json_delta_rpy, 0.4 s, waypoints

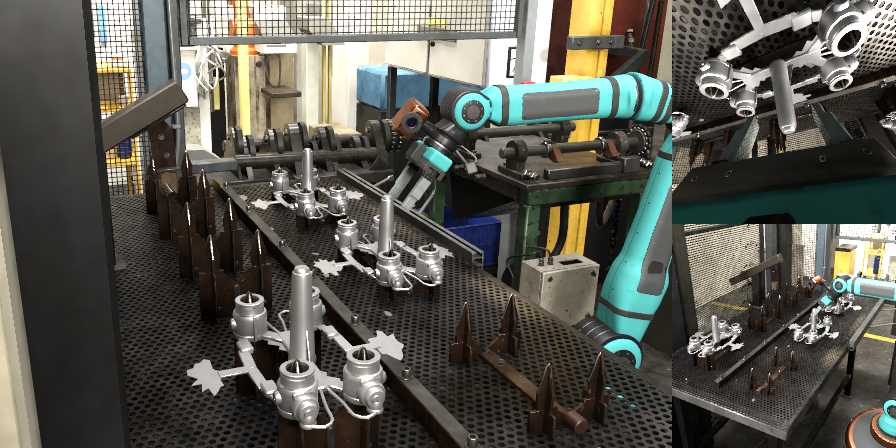R 486 305 1052, 46 35 -81, -60 80 0, 75. Camera 33 1710 1480, 37 -87 -31, -92 -40 1

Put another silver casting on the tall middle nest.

{"arm": {"position": {"x": 30.8, "y": 24.6, "z": -56.3}}}
